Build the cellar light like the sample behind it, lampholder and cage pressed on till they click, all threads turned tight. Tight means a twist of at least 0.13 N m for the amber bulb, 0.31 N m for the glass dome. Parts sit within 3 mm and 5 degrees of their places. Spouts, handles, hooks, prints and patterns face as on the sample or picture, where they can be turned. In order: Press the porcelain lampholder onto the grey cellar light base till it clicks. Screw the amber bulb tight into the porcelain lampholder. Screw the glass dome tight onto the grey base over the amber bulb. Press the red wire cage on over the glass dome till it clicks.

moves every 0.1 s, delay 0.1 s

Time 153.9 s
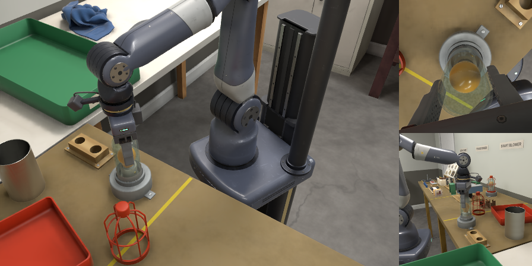C541 R458647404500600500476500597059e521562453

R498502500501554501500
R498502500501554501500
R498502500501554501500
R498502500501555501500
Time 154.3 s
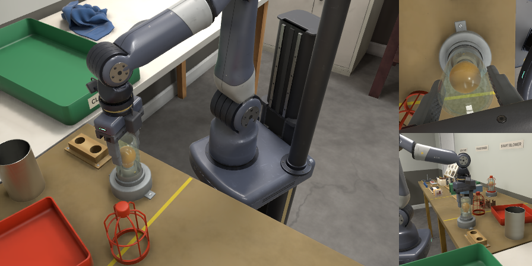C541 R458647404500600499553501585059e521562453

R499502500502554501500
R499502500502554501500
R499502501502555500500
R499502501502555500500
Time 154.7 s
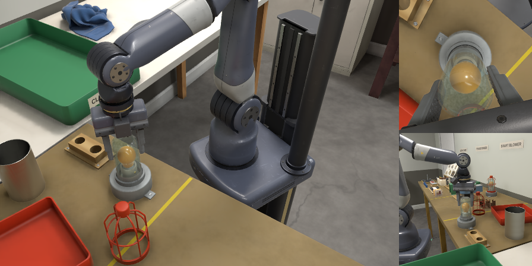C541 R458647404500600499598500520059e521562453

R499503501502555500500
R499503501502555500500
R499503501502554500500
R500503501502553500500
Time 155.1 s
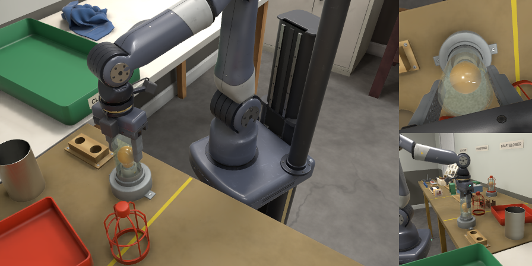C541 R457647404499600499581500442059e521562454

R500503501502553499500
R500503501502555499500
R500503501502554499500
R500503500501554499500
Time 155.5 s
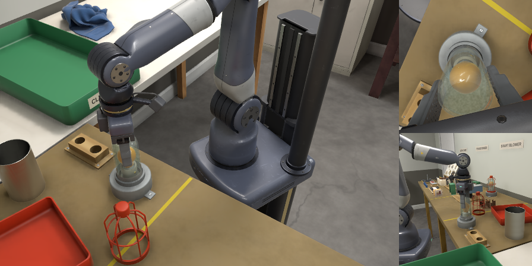C541 R457648404499600499506499400059e521562454

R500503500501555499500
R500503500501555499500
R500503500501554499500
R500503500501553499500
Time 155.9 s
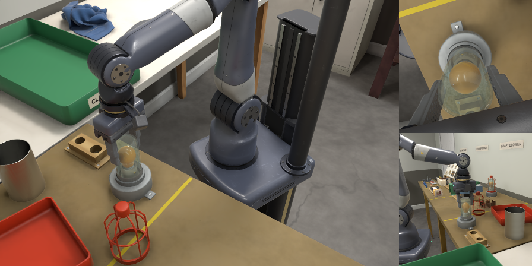C541 R457648404499600500438499421059e521562453

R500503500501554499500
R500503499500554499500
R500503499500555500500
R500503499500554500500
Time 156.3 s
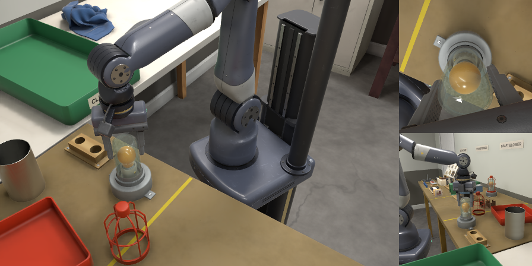C541 R458648404499600500400499491059e521562453

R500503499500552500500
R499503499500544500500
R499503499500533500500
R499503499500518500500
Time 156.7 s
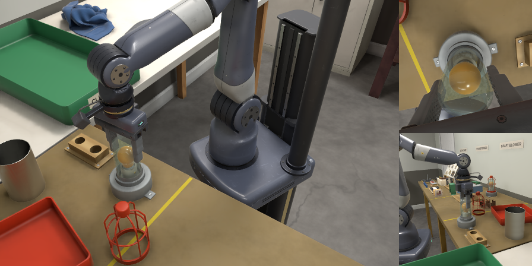C541 R458648404500600500418500557059e520562453

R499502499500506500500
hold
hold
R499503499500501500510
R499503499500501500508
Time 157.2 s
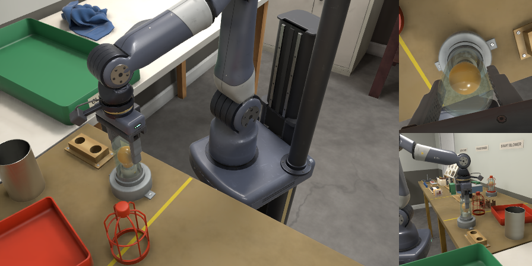C541 R458648404500600500424500565059e520562453

hold
hold
R500499501500488500500
R500499501500467500500
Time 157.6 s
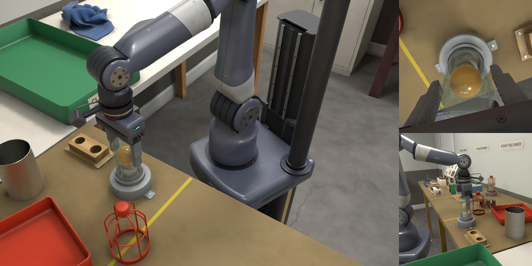C541 R457649404500600500425500566067e520562453

R500499501500452500500
R500499501500448499500
R500499501500447499500
R500500500500447499500
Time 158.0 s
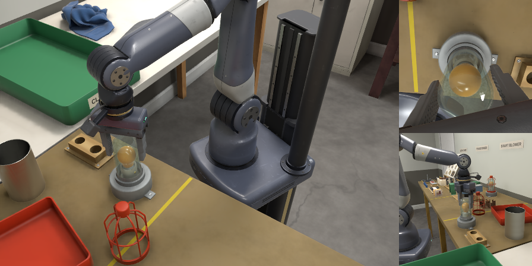C541 R457649404500600500401500510067e520562453

R500500500499448500500
R500500501499448500500
R500499501500448499500
R500499501500448499500
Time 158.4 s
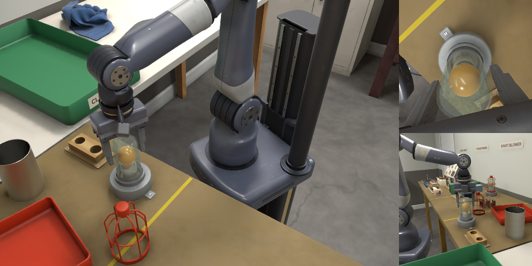C541 R457648404500600500430500429067e520562453

R500500500500448499500
R500500501500447500500
R500500501500447500500
R500499501500447499500
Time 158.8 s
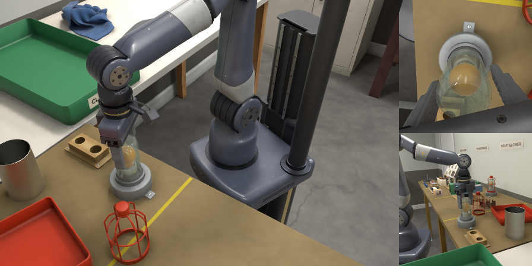C541 R457648404500600500501500400067e520562453

R500499500500448499500
R499500500499447499500
R500500501499447500500
R500499501500449500500
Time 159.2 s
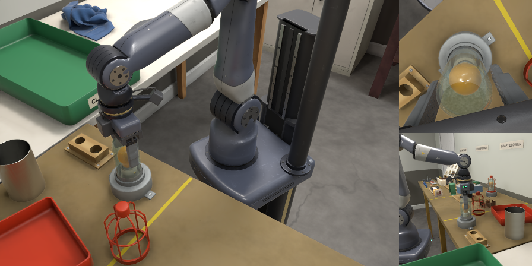C541 R457648404500600500566500425067e520562453

R500499501500447500500
R500500500500447499500
R500500500500453499500
R500500500500462500500
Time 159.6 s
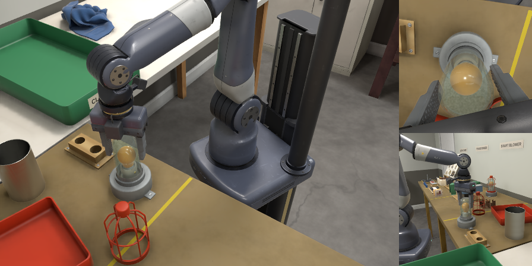C541 R457648404500600500600500492067e520562453

R500499501500475500500
hold
R500500501500498500500
hold
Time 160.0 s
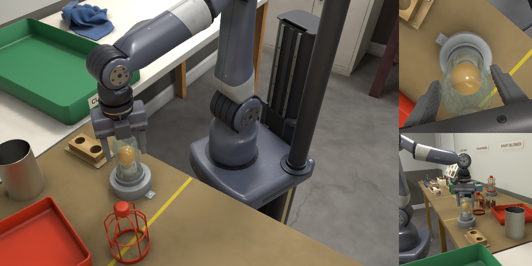C541 R457648404500600500595500531067e520562453

R500500501500500500495
hold
hold
R500499500500500500495
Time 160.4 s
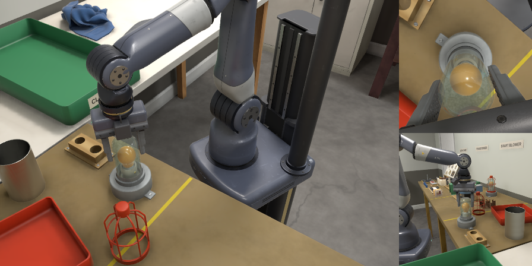C541 R457648404500600500595500532062e520562453

hold
R499499500500500500495
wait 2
R499500500500512500500
R499500500500533501500
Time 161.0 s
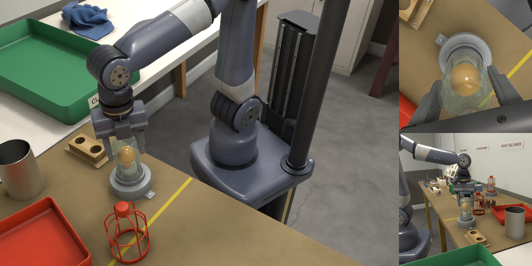C541 R458648404500600501597500525060e520562453

R499500500500548501500
R499501500500553501500
R499501500500553501500
R499501500501553501500
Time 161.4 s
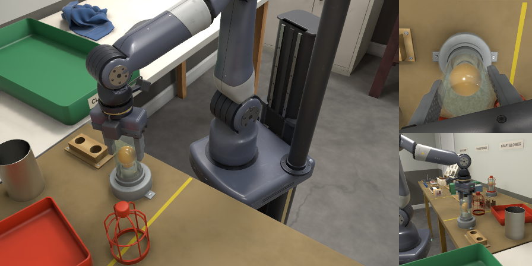C541 R458648404501600500592499462060e520562453

R499501500501553502500
R499501500501553502500
R499501500501553501500
R499501500502552501500
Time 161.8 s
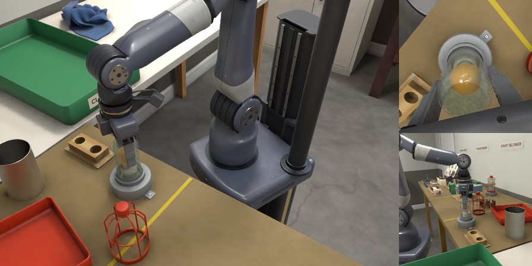C541 R458648404501600499538499407060e520562453

R499501500502553501500
R499501500502552501500
R499501500502553501500
R499501500503553500500
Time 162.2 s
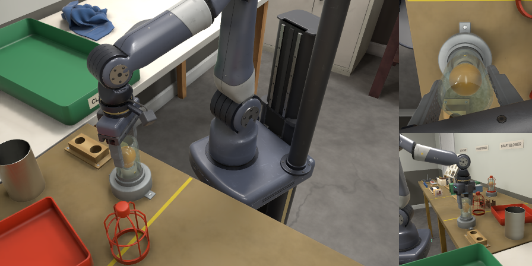C541 R457649404500600498461498408060e520562453

R500501500503553500500
R500501500503551500500
R500501500502552500500
R500501500502552499500
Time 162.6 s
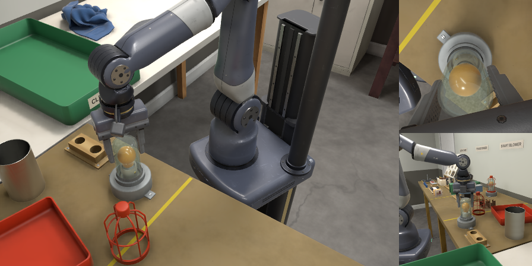C541 R457649404499600498407499464060e521562453

R500501500502552499500
R500501500502553499500
R499501500502547499500
R499501500502538499500
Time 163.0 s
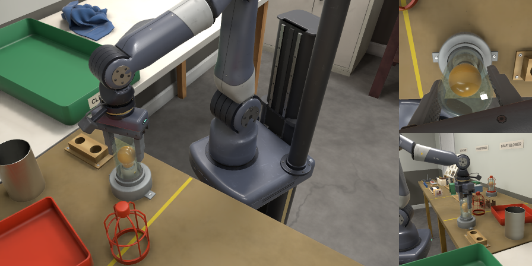C541 R458649404499600499408499540060e521562454

R499501500501524499500
R499501500501511499500
hold
hold
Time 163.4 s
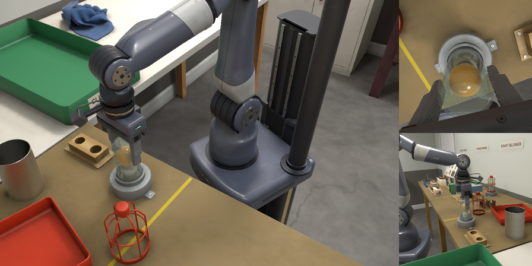C541 R458649404499600499425500566060e521562453

R499501500501500499510
R499501500501500499508
hold
hold
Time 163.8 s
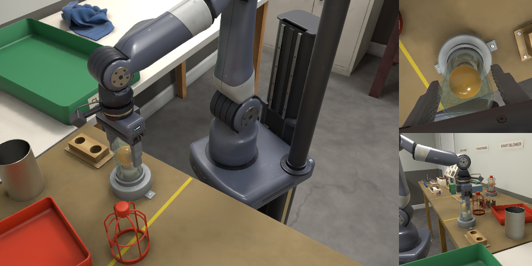C541 R457649404499600500425500566068e520562453

R501499501500496499500
R501499500500477499500
R500500500500457500500
R500500501500447500500
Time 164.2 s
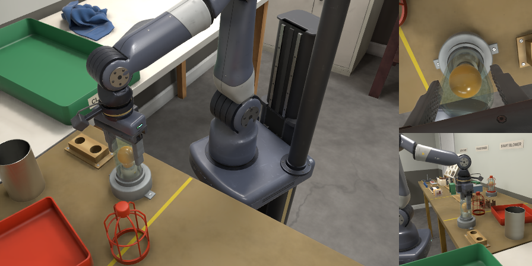C541 R457649404500600500411500546068e520562453

R500500501500446499500
R500500501500447499500
R500500501499447500500
R500499501499445500500
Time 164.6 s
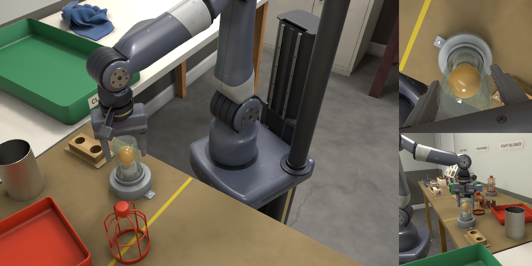C541 R457649404500600500409500459068e520562453

R500499500500445499500
R500500500500446499500
R500500501500446499500
R500500501500446500500
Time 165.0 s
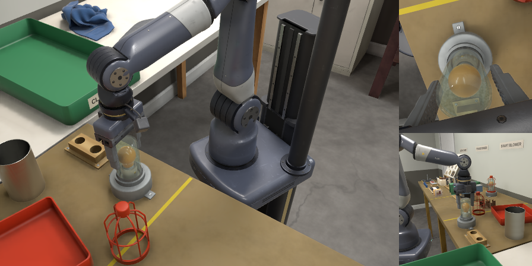C541 R457649404500600500469500405068e520562453

R500500500500446500500
R500500501500447499500
R500499501500446499500
R500499501500446499500
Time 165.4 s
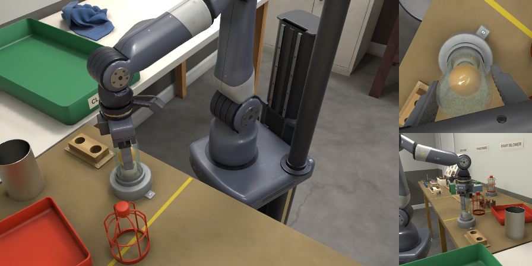C541 R457649404500600500539500408068e520562453

R500500500499446499500
R499500500499446500500
R500500501500445500500
R500500501500445500500
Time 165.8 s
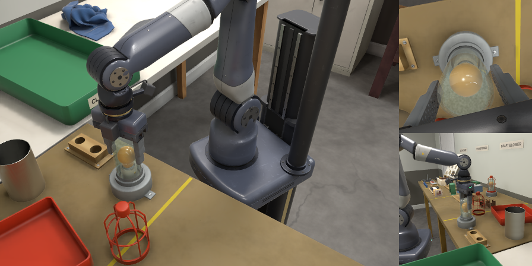C541 R457649404500600500593500464068e520562453

R500500501500445499500
R500500501500446499500
R500499500500445500500
R500499500500446500500
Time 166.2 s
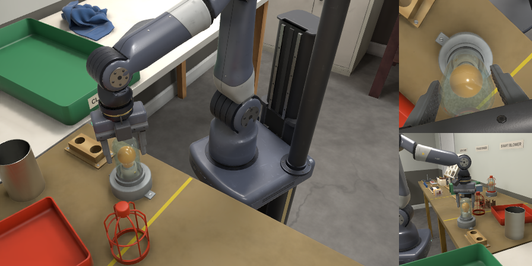C541 R457649404500600500589500545068e520562453

R500500501500448499500
R500500501500457499500
R500500501499468500500
R500500500499482500500
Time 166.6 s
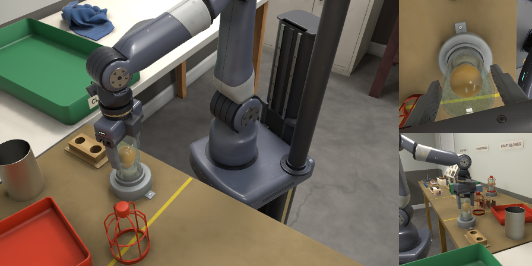C541 R457649404500600500534500594068e520562453

hold
hold
R500499501500500500495
hold
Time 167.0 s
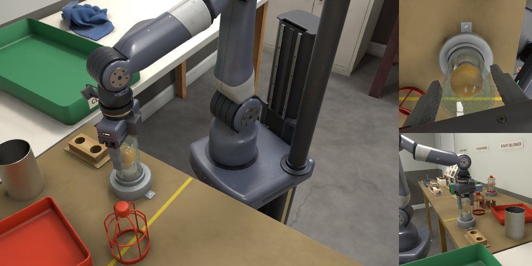C541 R457649404500600500529500596063e520562453

R500499501500500500495
hold
R500500500500500500495
hold
R500500500500504500500
R500500500500522500500
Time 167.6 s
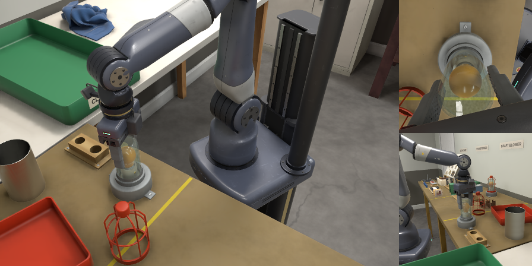C541 R457649404500600500529500596060e520562453

R500501500500542501500
R500501500500550501500
R500501500501552501500
R499501500501552501500
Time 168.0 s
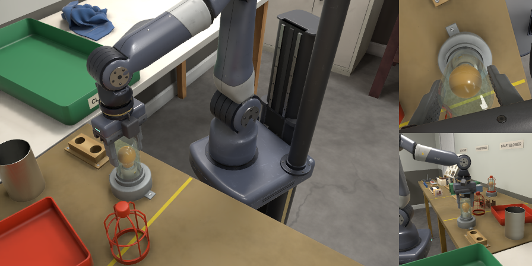C541 R458649404501600500573500569060e520562453

R499501500501552501500
R499501500501552501500
R499501500501553501500
R499501500502553501500
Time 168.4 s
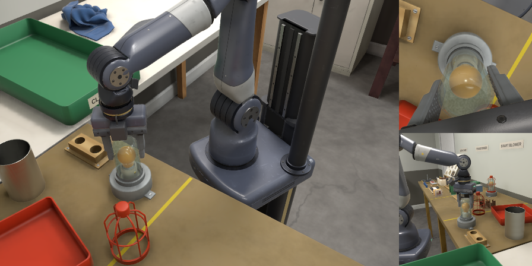C541 R458649404501600499600499497060e520562453

R499501500502553501500
R499501500502553501500
R499501500502552501500
R499501500502553501500
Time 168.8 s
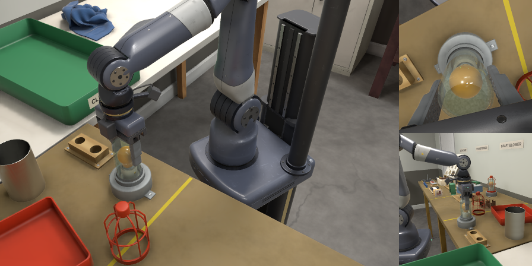C541 R458649404501600499568499427060e520562453

R499501500502553501500
R499501500502552500500
R499501500502553500500
R499501500502553500500
